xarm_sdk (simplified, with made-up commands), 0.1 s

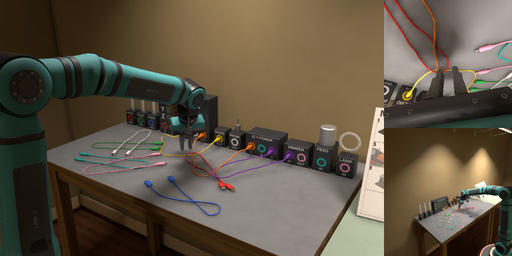R 639 233 67, 11 32 -94, -95 32 0, 19. Camera 23 -783 561, 50 80 -34, 84 -54 -3
arm.set_servo_cartesian([639.0, 233.0, 66.9, 179.9, 20.0, -108.9])
arm.set_gripper_position(146)

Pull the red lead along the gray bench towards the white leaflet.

arm.set_servo_cartesian([643.6, 245.8, 39.6, 179.9, 20.0, -108.9])
arm.set_gripper_position(139)
